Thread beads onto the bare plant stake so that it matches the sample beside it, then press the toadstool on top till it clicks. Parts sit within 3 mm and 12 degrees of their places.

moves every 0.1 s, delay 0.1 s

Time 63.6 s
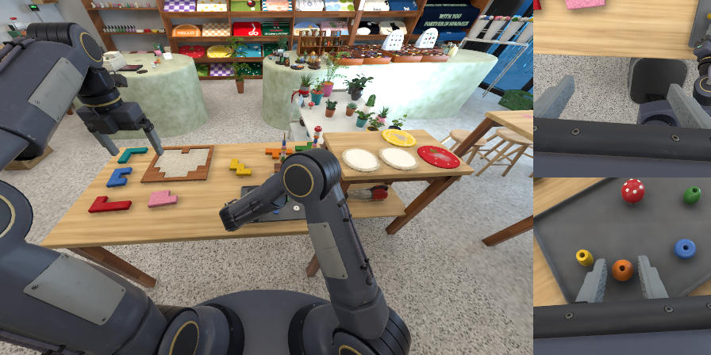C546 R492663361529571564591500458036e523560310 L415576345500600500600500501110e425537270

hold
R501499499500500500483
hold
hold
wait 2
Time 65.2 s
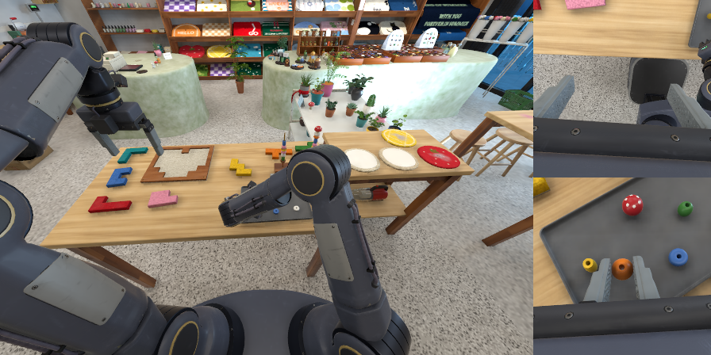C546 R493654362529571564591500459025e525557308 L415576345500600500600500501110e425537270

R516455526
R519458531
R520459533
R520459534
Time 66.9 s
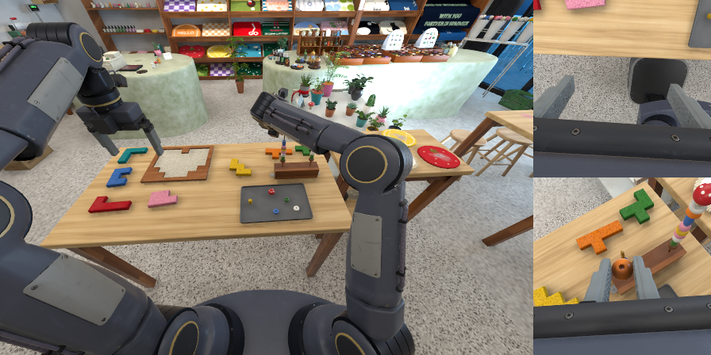C547 R518598408530571564591500458025e549551308 L415576345500600500600500501110e424537270

hold
R504499506
R507500512
R507501513
R506501510
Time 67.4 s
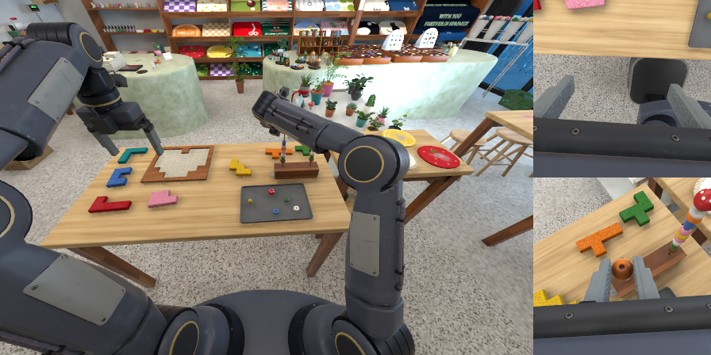C546 R520598411530571564591500458025e548553309 L415576345500600500600500501110e424537270

R504502506
R502503502
R501503500
R501504499
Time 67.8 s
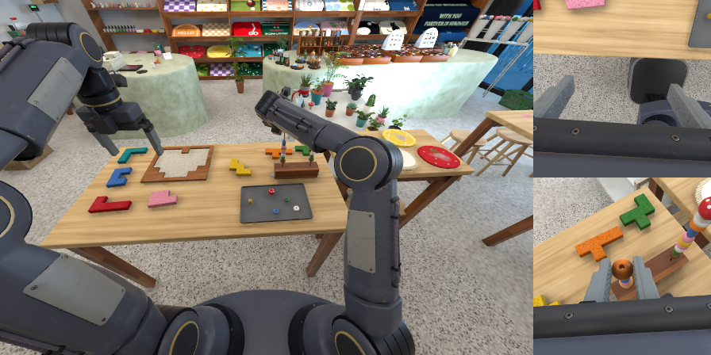C547 R521599414530571564591500458025e548554311 L415576345500600500600500501110e424537270

R501503499
R501501499
hold
hold
R501509499
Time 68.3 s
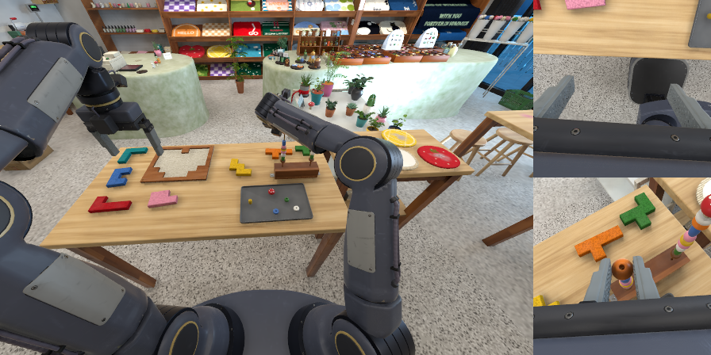C547 R521601414530571564591500458025e548555311 L415576345500600500600500501110e424537270

R501519499e504505505
R501521499
R501516499500500501515
R501509499500500500511
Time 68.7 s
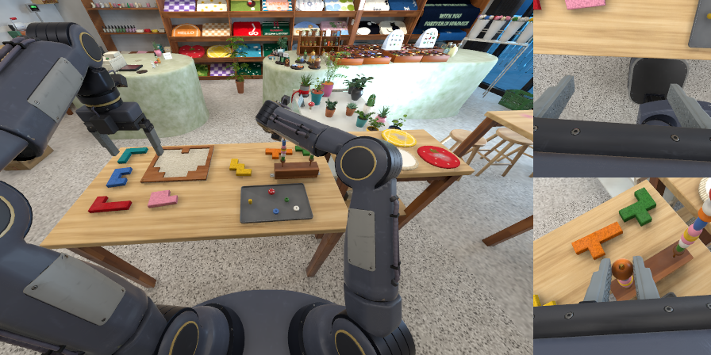C547 R521607414530571564591500458025e549556313 L415576345500600500600500501110e424537270

R501502499500500500500
hold
hold
hold
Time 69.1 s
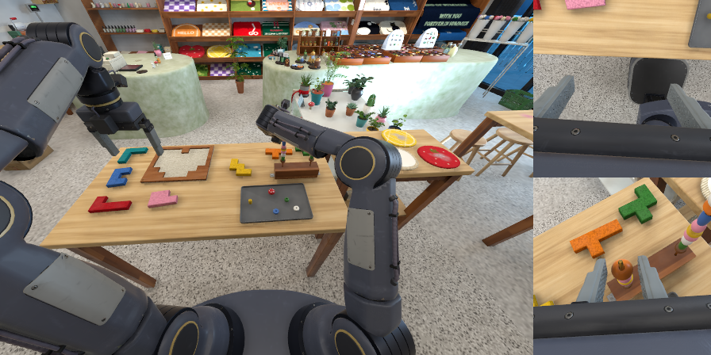C547 R522609414529571564591500458036e549556313 L415576345500600500600500501110e424537270

R494500483
R489502467
R493510457
R504522456
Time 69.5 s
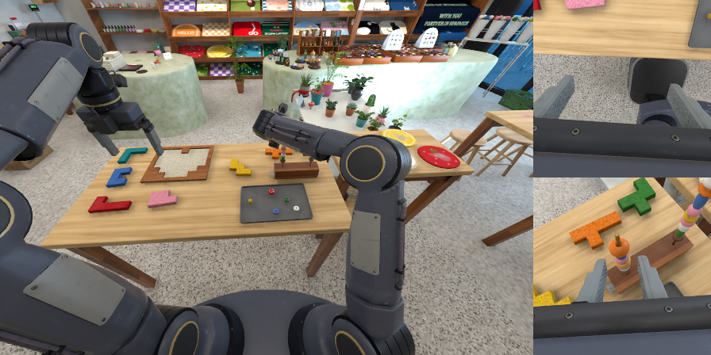C547 R518610405529571564591500458036e550553309 L415576345500600500600500501110e424537270

R513531457
R517535459
R518535461
R518536460
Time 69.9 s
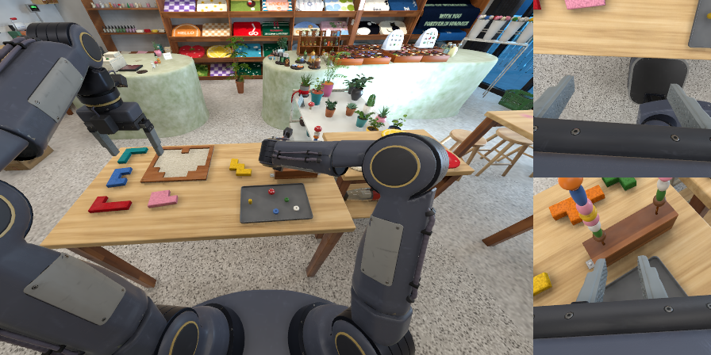C546 R524624388529570565591500458036e554546301 L415576345500600500600500501110e424537270

R518535461
R518537461
R517538463
R516540465
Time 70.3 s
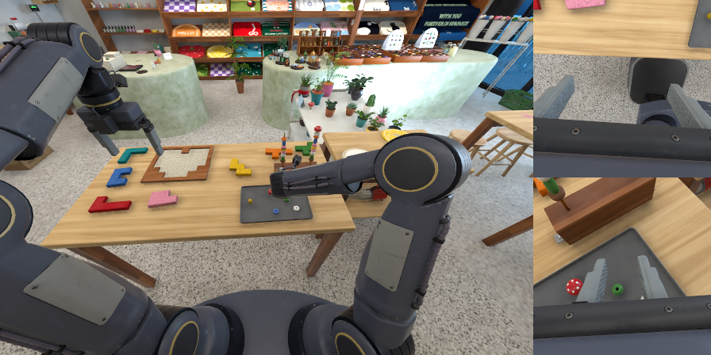C546 R531640371529571565591500458036e557544297 L415576345500600500600500501110e424537270

R512536475e496509514
R508531483e495511517
R504518491
hold
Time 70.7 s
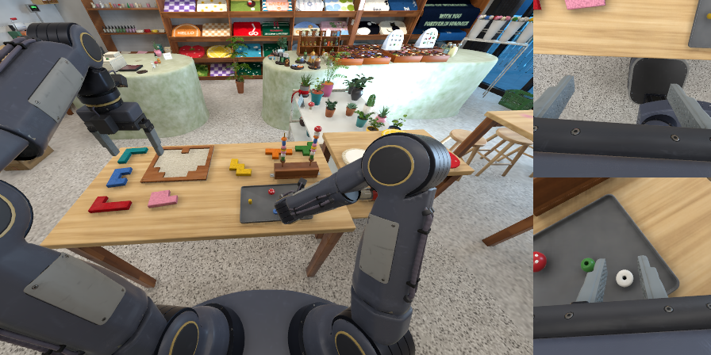C546 R535654362529571564591500458036e555547302 L415576345500600500600500501110e424537270

hold
hold
R499509500
R499519500
